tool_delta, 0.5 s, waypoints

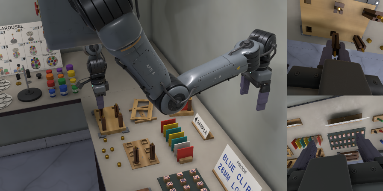R 352 667 1006, 0 100 0, 29 0 -96, 94. L -229 925 1373, 0 100 0, 29 0 -96, 17. Base. Camera 1035, -1 54 84, 100 3 0

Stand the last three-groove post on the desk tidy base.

R500500500 L496493515500500500491 B500500500
